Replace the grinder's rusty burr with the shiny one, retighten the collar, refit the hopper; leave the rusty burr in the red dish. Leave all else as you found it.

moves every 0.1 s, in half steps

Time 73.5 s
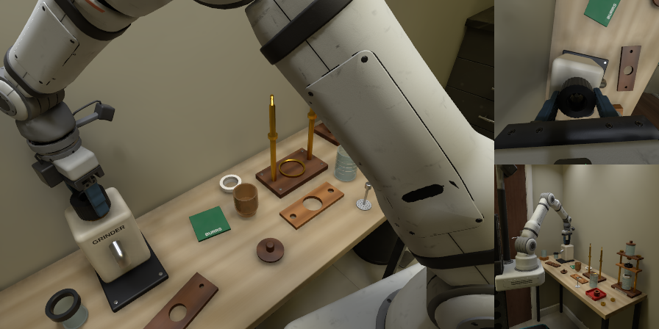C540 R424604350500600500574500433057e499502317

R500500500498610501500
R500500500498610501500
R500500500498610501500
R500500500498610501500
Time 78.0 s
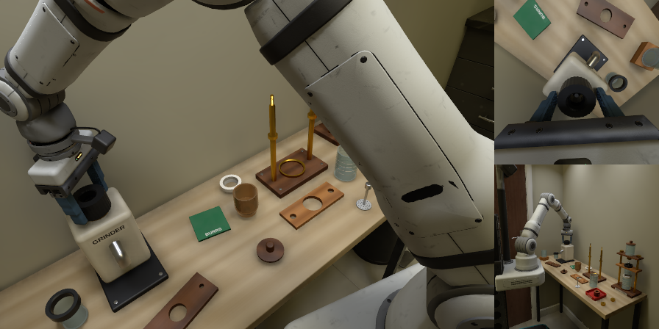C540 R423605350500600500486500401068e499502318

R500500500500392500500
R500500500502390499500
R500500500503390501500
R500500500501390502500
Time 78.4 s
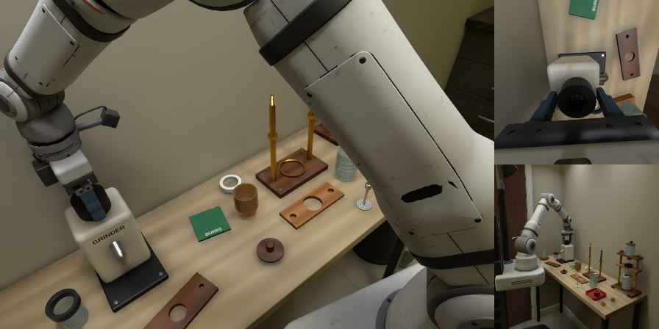C540 R424605350500600500563500422068e499502318

R502498499500392500500
R500500500500392500500
R500500500500398500500
R500500500500436500500
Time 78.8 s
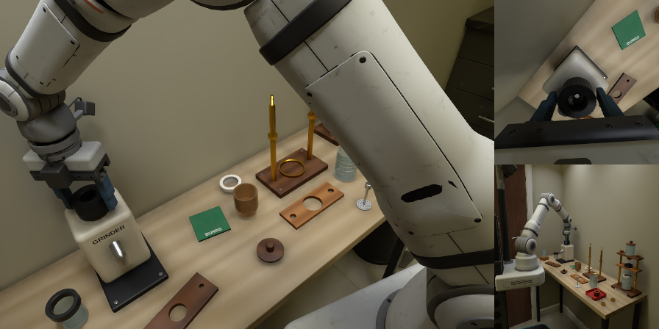C540 R424605350500600499600500501068e499502318

hold
R500500500500496500500
R500498500500500500460
R500498500500500500460
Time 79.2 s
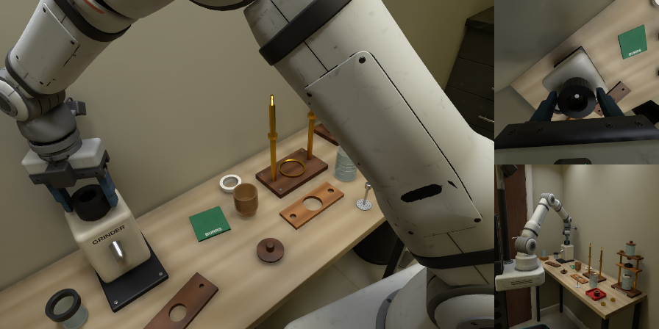C540 R424605350500600499599500511068e499502318

R500500500501500502460
hold
R500500500500500500460
R500500500500500500490
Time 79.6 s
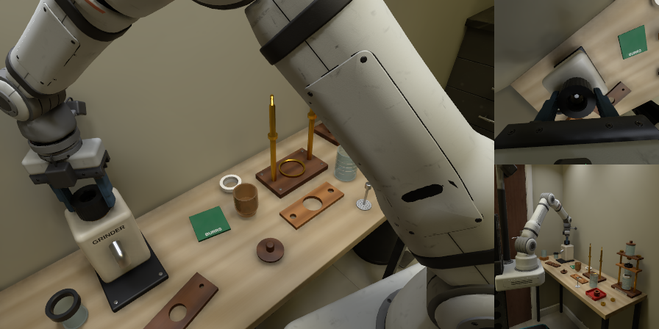C540 R424605350500600500599500511058e499502318

R500500500500508500490
R500500500500546500490
R500500500500586500500
R500500500500606500500
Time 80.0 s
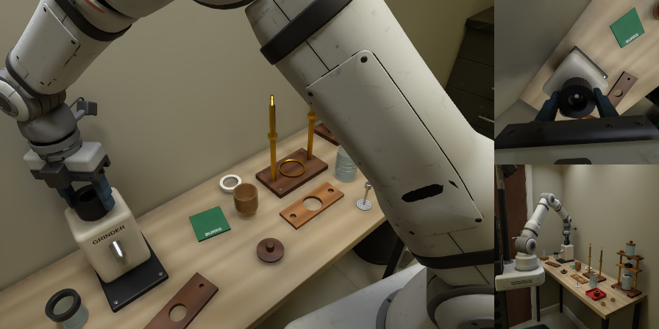C540 R424605350500600500598500478058e499502318

R500500500500610500500
R500500500497610499500
R500500500498608501500
R500500500498608501500
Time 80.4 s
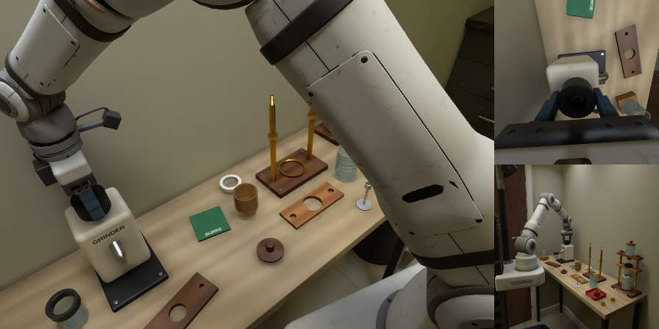C540 R424605350500600501551501414058e499502317

R500500500498610501500
R500500500498610501500
R500500500498610501500
R500500500496610502500
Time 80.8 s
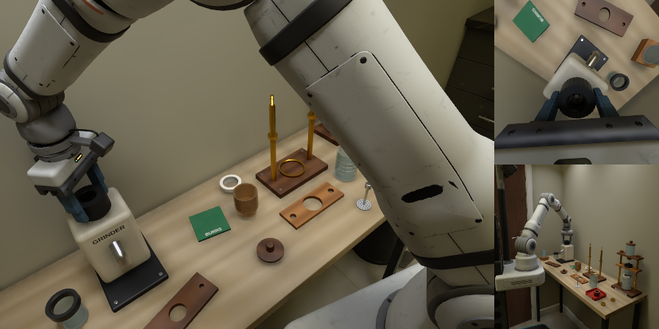C540 R424605350501600501471501404058e499502317

R500500500496608502500
R500500500496608502500
R500500500497610504500
R500500500497610504500
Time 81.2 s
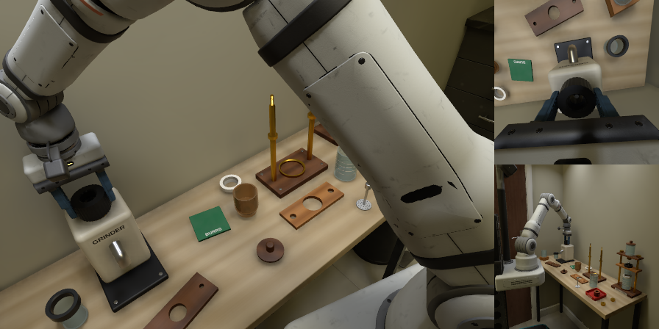C540 R424605350501600501410501456058e498502318

R500500500497610504500
R500500500499610503500
R500500500499610503500
R500500500499608503500
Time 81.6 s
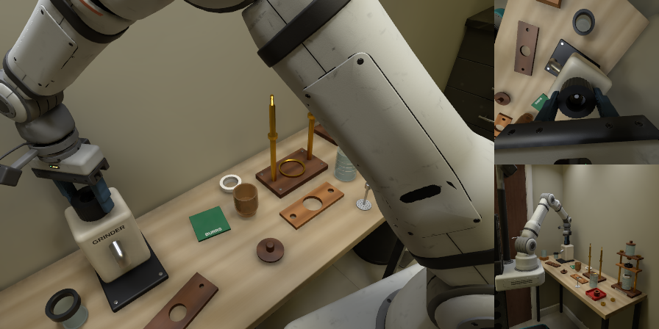C540 R424605350501600500407501536058e498503318

R500500500499608503500
R500500500499610503500
R500500500501610502500
R500500500501608502500
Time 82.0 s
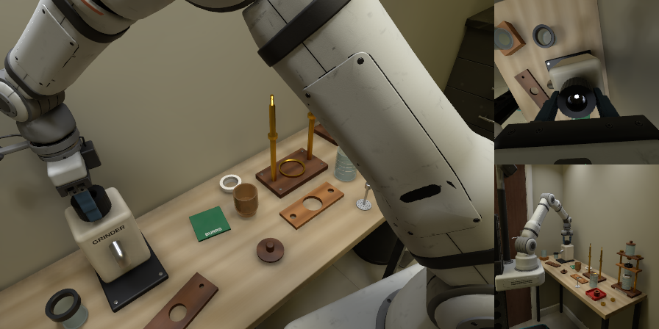C540 R424605350501600499462501593058e498502318

R500500500501602502500
R500500500501564502500
R500500500501522502500
hold
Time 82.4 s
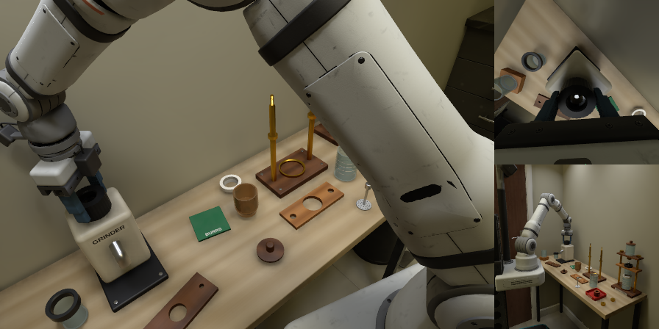C540 R424605350500600499510501600058e498502318

hold
R500500500501500502511
hold
hold
hold
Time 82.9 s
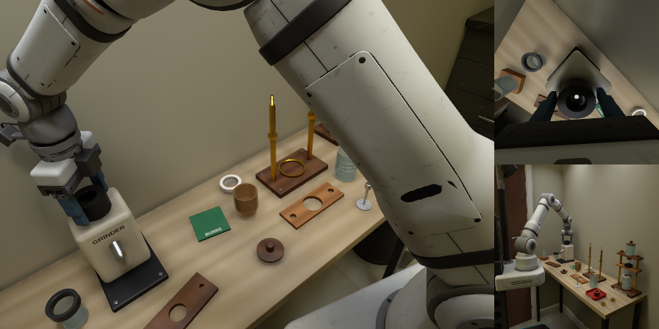C540 R424605350500600499510501599069e499502318

R500498500
hold
R500498500500476500500
R500500500502432499500
R500500500502402499500
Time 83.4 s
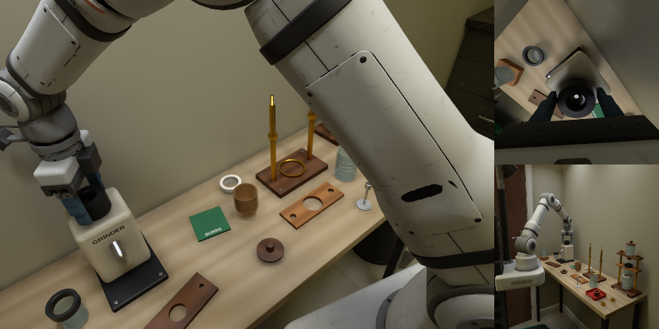C540 R424605350500600500496500600069e499502318

R500500500500392500500
R500500500500390500500
R500500500500390500500
R500500500500392500500
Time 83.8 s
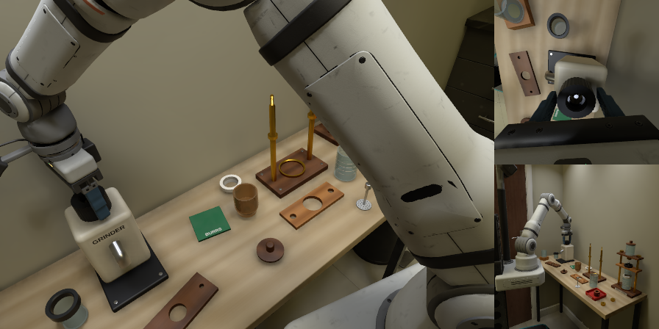C540 R424605350500600500419500558069e499502318

R500498500500392500500
R500498500501390502500
R500500500501390502500
R502500499502392499500
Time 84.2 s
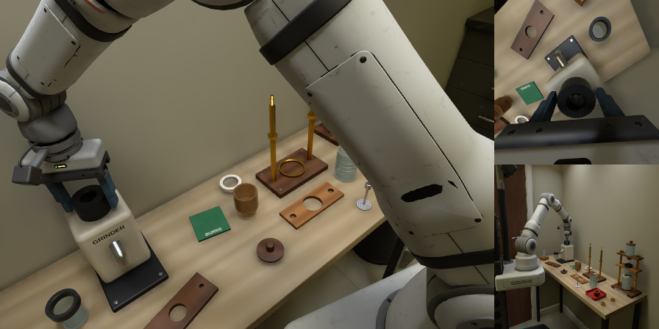C540 R423605350499600500400499490069e499502318

R500500500502392499500
R500500500500390500500
R500500500500390500500
R500500500502392499500
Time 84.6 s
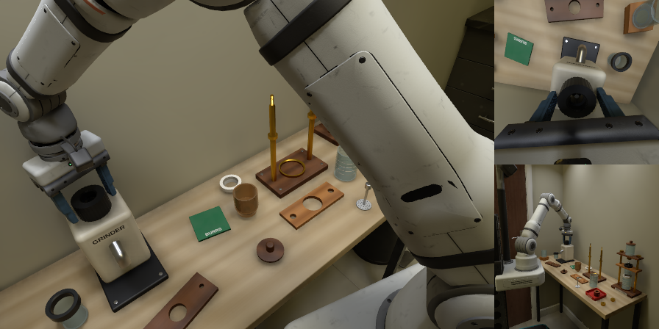C540 R424605350500600500439500421069e499502318

R499498498502392499500
R500498500500390500500
R500500500500390500500
R500500500501392502500
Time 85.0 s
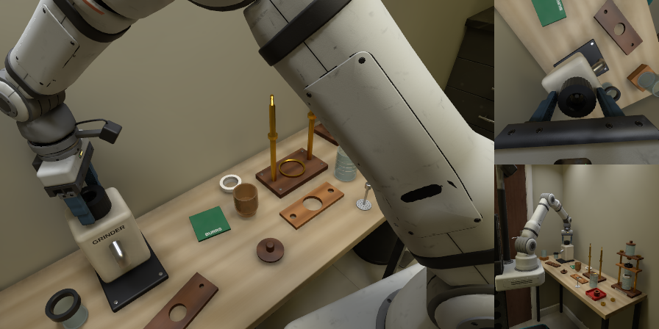C540 R424605350500600500516500401069e498502318

R500500500501392502500
R502500499500390500500
R502500499502390499500
R500500500502390499500
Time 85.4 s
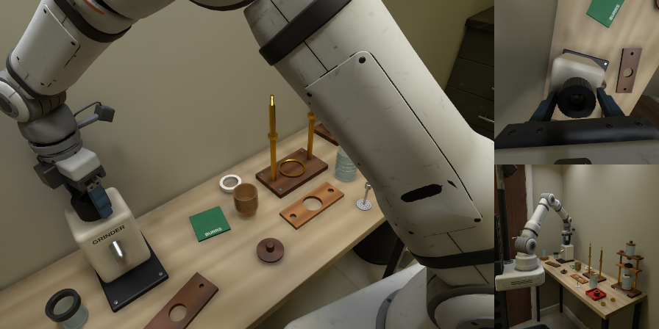C540 R424605350500600500588500453069e499502318

R500498500500392500500
R500500500500416500500
R500500500501458502500
hold
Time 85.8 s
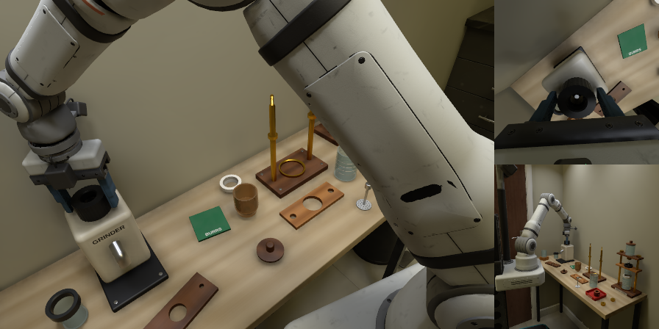C540 R424605350500600500599500511069e499502318

hold
R500500500500502500460
R500500500500500500460
R500498500500500500460
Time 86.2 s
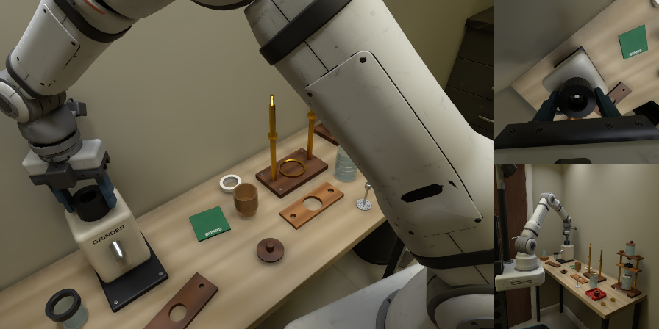C540 R424605350500600500599500511062e499502318

R500498500500500500460
R500498500500500500490
R500498500500500500490
R500498500500524500490
R500498500500568500500
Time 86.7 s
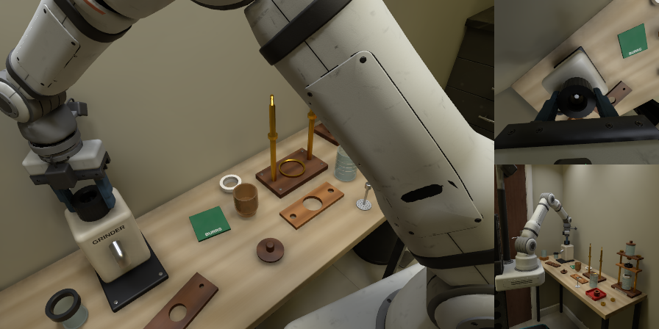C540 R424605350500600500600500504058e499502318

R500500500500598500500
R500500500498606501500
R500500500498608501500
R500500500498608501500
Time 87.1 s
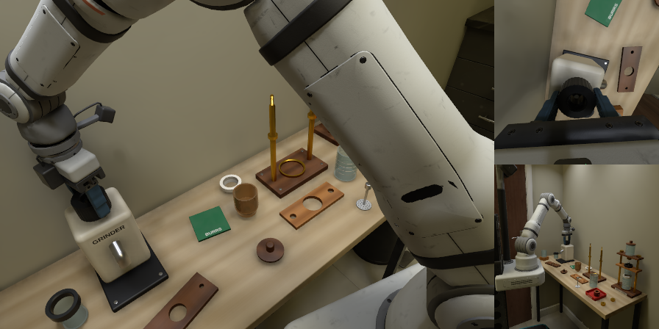C540 R424605350500600500575500434058e499502318

R500500500498608501500
R500498500498608501500
R500498500498608501500
R500500500498608501500
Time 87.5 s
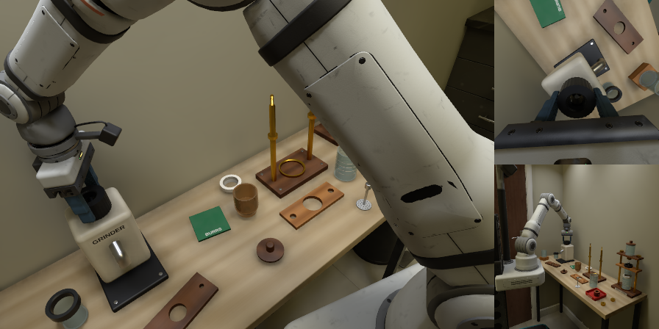C540 R424605350501600501504501400058e498502317

R500500500496608502500
R500500500496608502500
R500500500496608502500
R500498500497606504500
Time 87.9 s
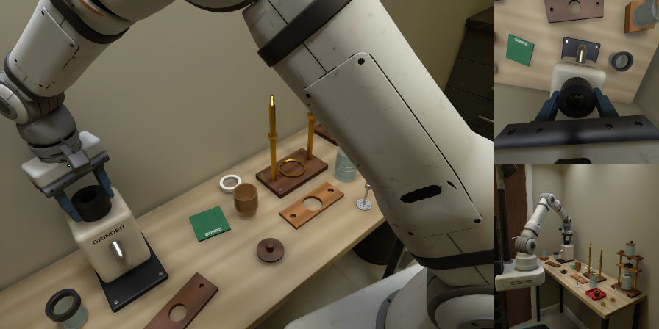C540 R424606350501600501430501428058e498502318

R500500500497608504500
R500500500497608504500
R500500500499608503500
R500500500499608503500
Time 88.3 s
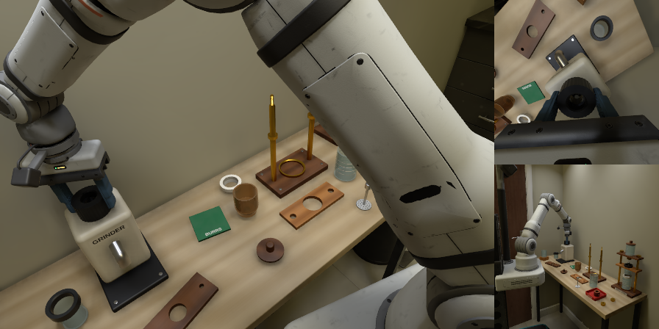C540 R424606350501600500400501501058e498503318

R500500500499608503500
R500500500499608503500
R500498500499608503500
R500498500499606503500
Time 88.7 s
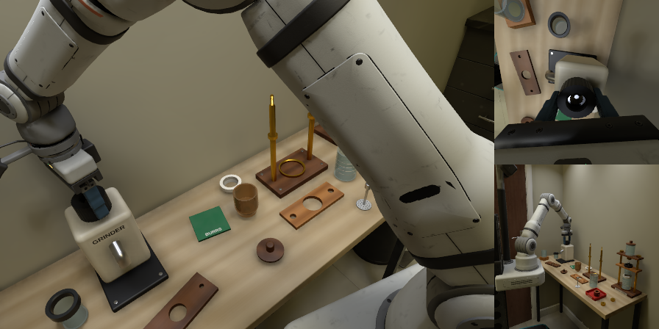C540 R424606350501600500432501573058e498503318

R500498500499606503500
R500500500501608502500
R500500500501584502500
R500498500500544500500
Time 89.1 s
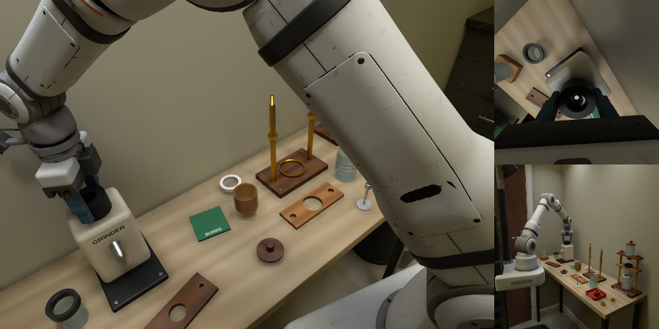C540 R424606350500600500495500600058e498502318

hold
hold
R502498499500508500500
hold
R502498499500508500516
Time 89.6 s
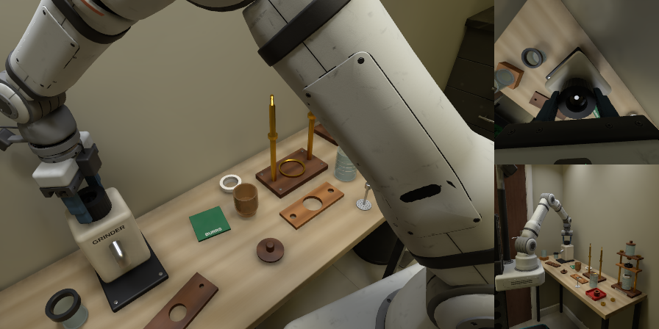C540 R423606350500600500500500600058e498502318

hold
hold
R500500500500504500500
hold
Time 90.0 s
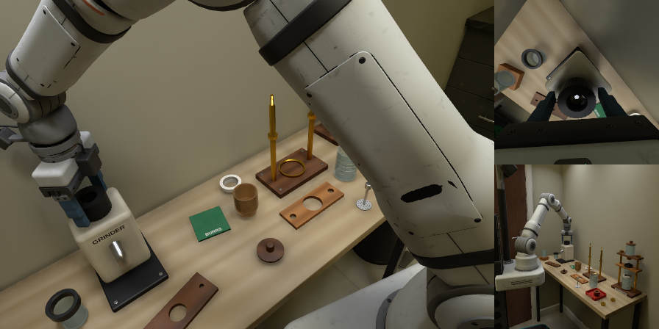C540 R424606350500600500503500600074e499502318

hold
hold
hold
R500478500500496500500
R503458501500492500500
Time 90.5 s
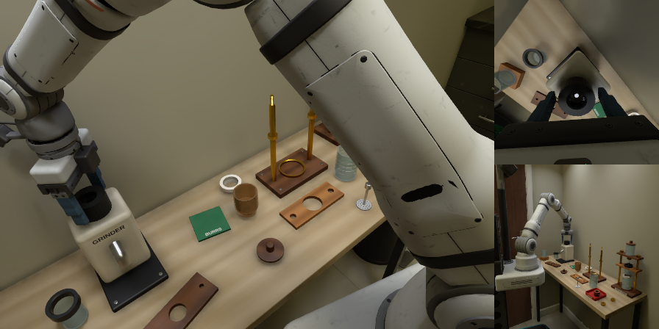C540 R423604350500600500502500600074e499502318

R508452503500488500500
R520462508500484500503
R545482520500480500500
R573500531500478500500
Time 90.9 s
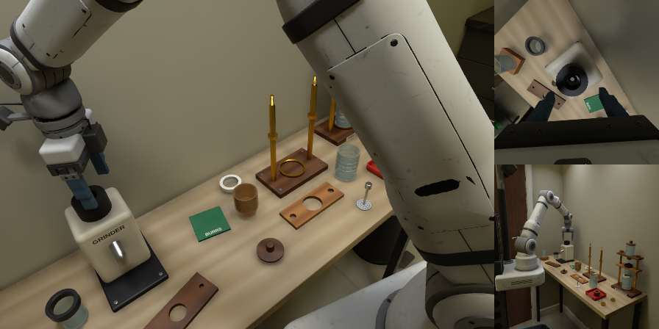C540 R431597353500600500488500599077e505498317

R588514539500476500500
R593522541500476500500
R593528541502476499500
R594530543502474499500
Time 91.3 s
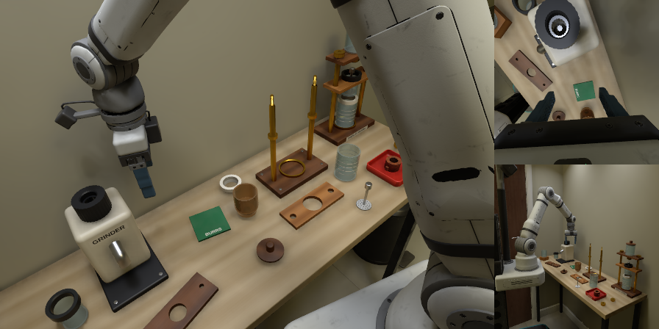C540 R451602362499600500470500595077e515492319

R593534541500474500500
R593536541499476498500
R593538539501476497500
R590542539502476499500
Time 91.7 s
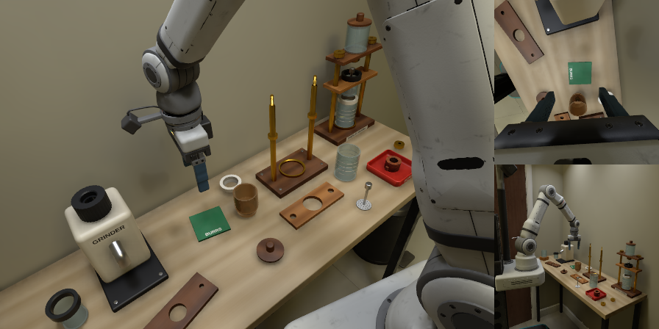C540 R471610371500600500453500588077e522491323

R588546539502476499500
R585550539502476499500
R574554533500478500500
R559554525499482498500
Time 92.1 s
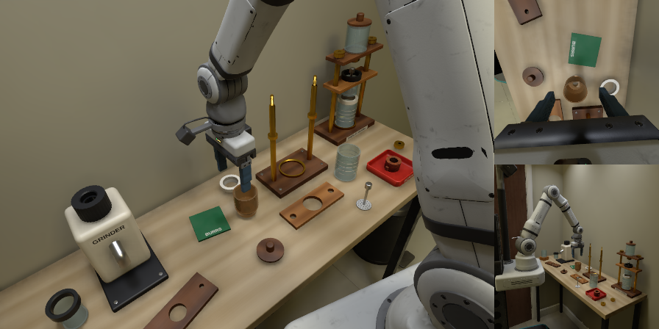C540 R488621378499600499438500579077e526492330

R537546516501488497500
R518534509502492499500
R506518504
R502506499500498500500
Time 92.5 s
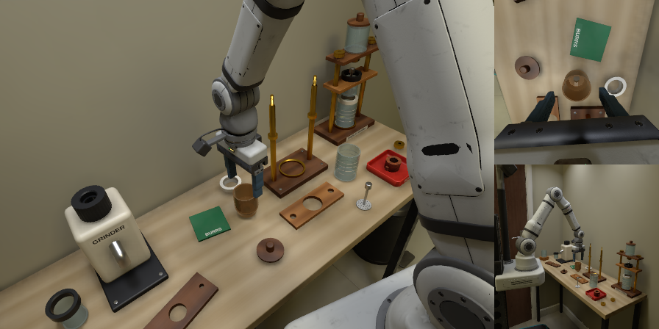C540 R492627380500600500434500575077e526494335

hold
hold
hold
hold
R498514501500500500496
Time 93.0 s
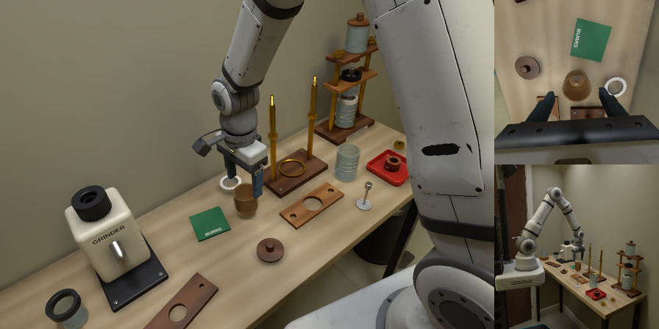C540 R492628380500600500434500575077e525494335

R498532501
R500548500500500500496
R500554500500500500495
R500544500
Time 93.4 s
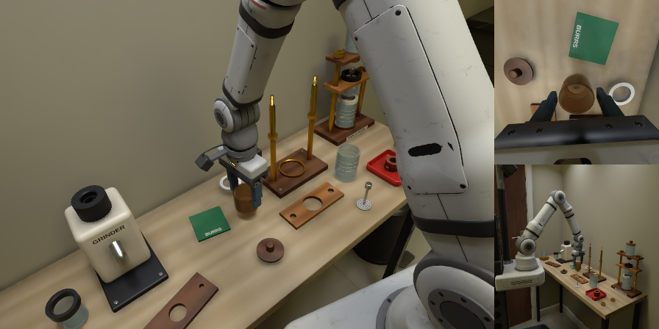C540 R491638380500600500434500575068e521499340

R500530500
R502514499
R502504499
hold
R500498500500500500496
hold
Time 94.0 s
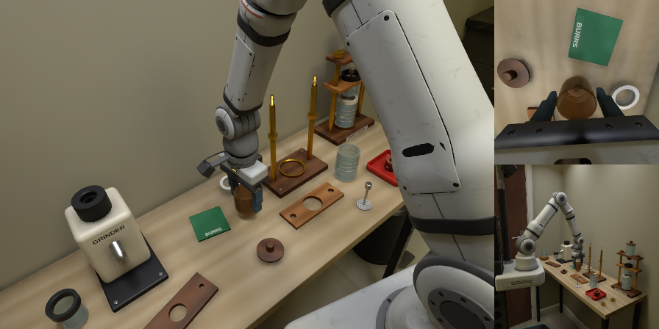C540 R492641380500600500434500575068e520501343

hold
R500500500500500500496
R500500500500500500496
R500500500500500500496
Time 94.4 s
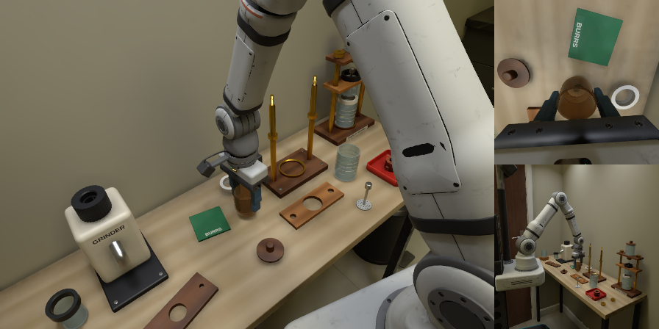C540 R492641380500600500434500575060e520501343

R500500500500500500496
R500500500500500500496
hold
R500500500500500500496
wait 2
R500478500500496500500
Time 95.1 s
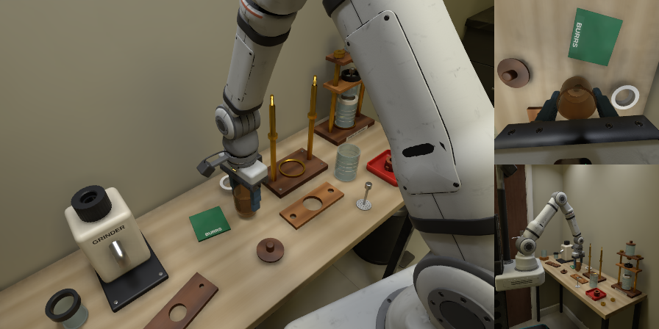C540 R492640380500600500434500575057e520501343

R500450500500492500500
R496420495500488500500
R488402493500486500500
R469400486500480500500
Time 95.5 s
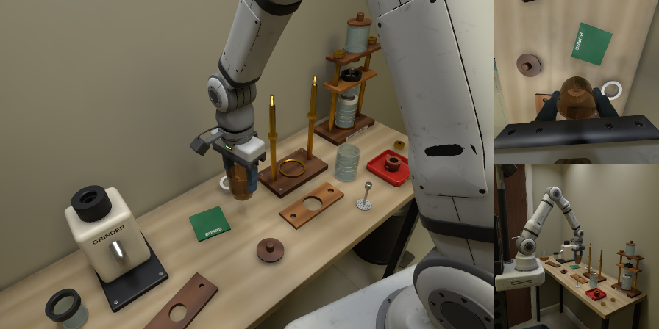C540 R489622379500600500427500568057e526494334

R451406477500476500500
R435416472500476500500
R426424467500474500500
R420434463500474500500
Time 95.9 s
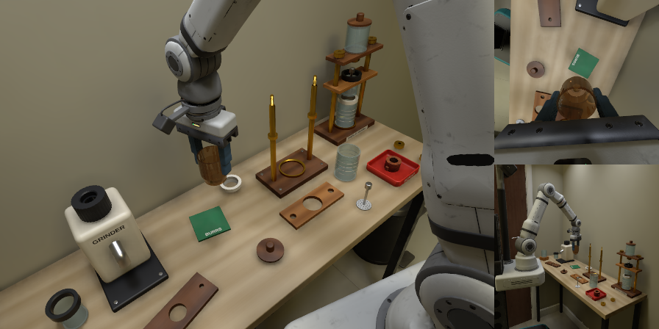C540 R475605373500600501415500553057e528488322

R415440461498476501500
R412446461498476501500
R410450461500474500500
R407456459500474500500
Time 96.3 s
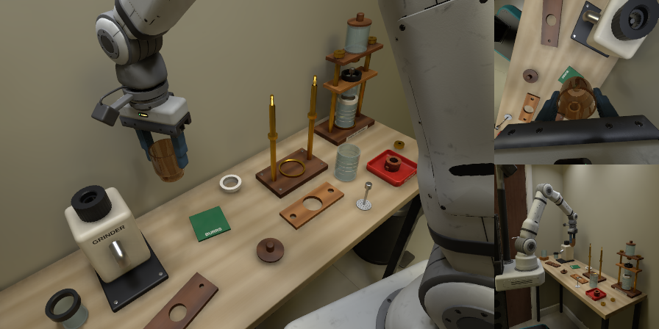C540 R456593364500600500406500535057e523489318

R406460457498476501500
R406464457498476501500
R404468458500476500500
R409478460500478500500
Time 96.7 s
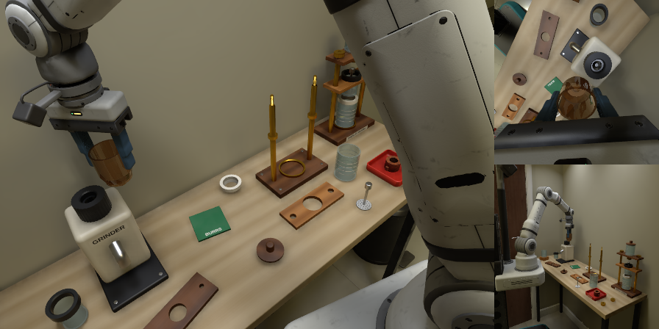C540 R435586355501600500402501518057e513492316

R421486465501482502500
R443496474499486503500
R463504484498490501500
R483506493
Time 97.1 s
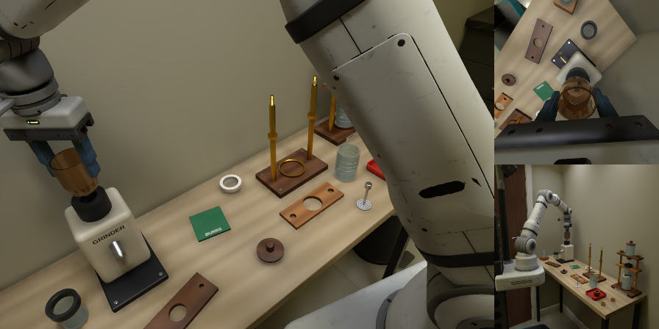C540 R424585350500600500400500509057e505497315

hold
R502498499501500502500
hold
hold
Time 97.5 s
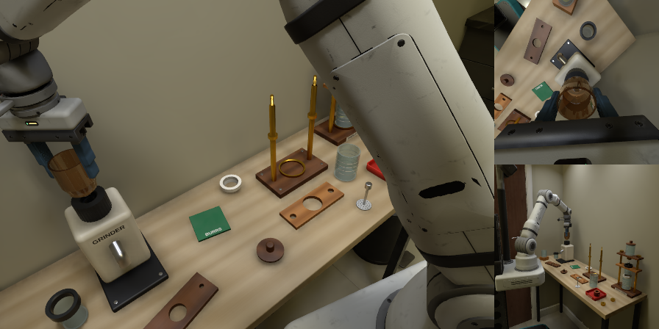C540 R424585350500600500400500508057e505497315

R500512500
R500522500
R500522500
R500518500
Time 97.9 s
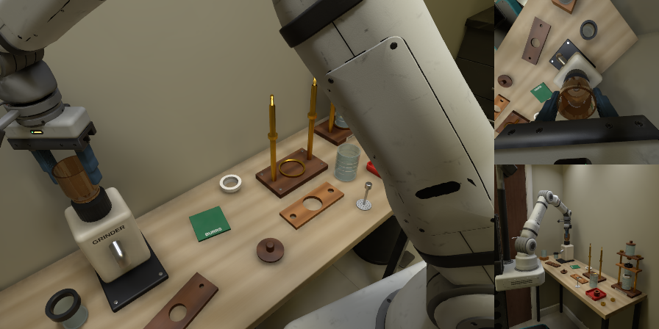C540 R424589350500600500400500509057e504498315

R500514500
R500512500
hold
hold
R502502499500500500523
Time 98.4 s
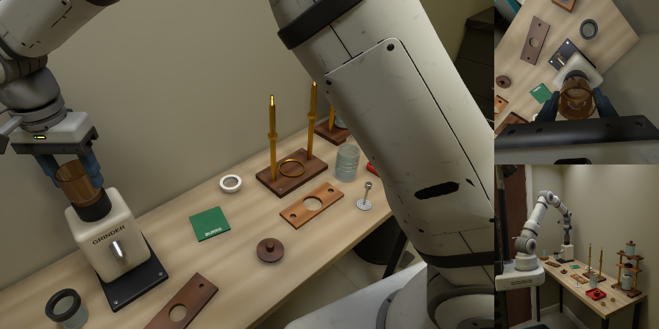C540 R424591350500600500400500509057e503498316

hold
R500502500
hold
R500500500
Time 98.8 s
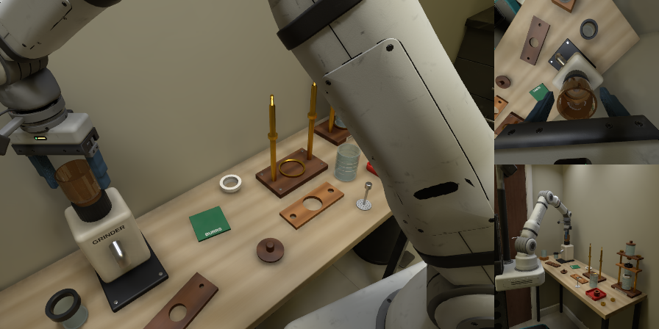C540 R424592350500600500400500509080e503498316

hold
hold
hold
R500476500
R502452499
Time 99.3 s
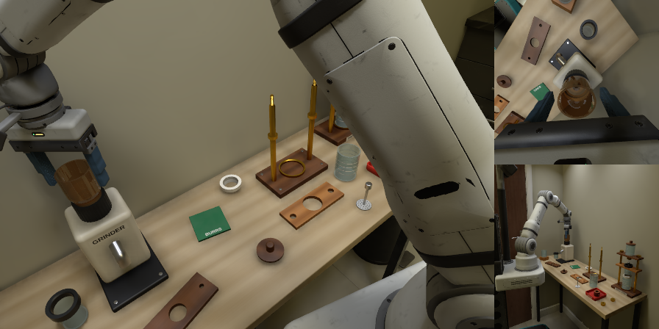C540 R424588350500600500400500509080e504498316

R508436489
R516434479
R530440461
R539452448
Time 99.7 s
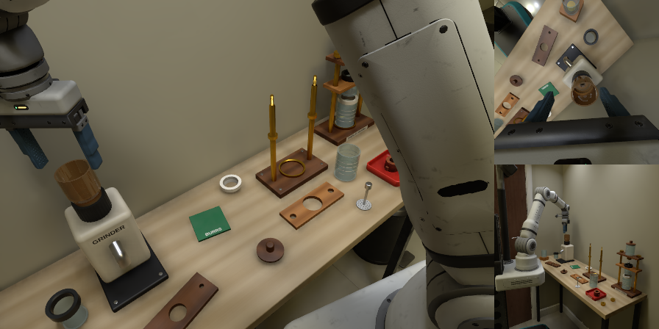C540 R428575344499600500400499509080e510493311

R535468452
R522484467
R511494486499500498500
hold
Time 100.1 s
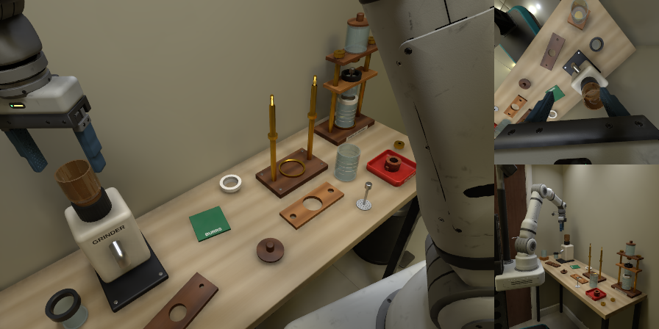C540 R433572338500600500400500509080e517489307

hold
hold
hold
hold
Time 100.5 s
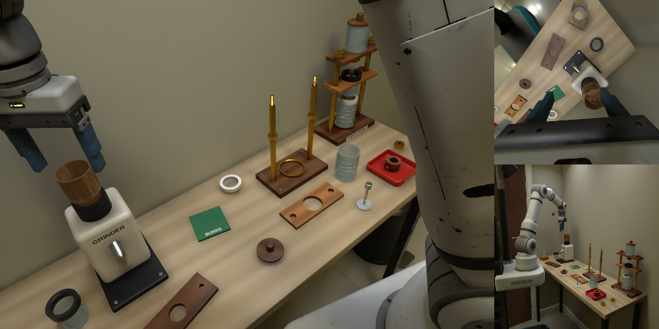C540 R433572338500600500400500509080e517489307

hold
hold
hold
hold
